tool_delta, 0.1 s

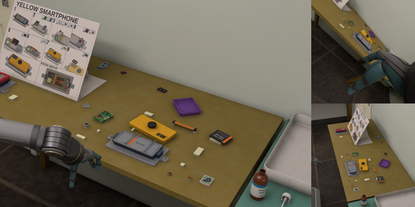R -154 866 983, 0 100 0, 55 0 84, 81, tips 13 -10 103, 18 89 104, 3 90 105. Base. Camera 991, 3 53 85, 100 -6 0

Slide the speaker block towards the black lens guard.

R500499500500500500500 B503500500
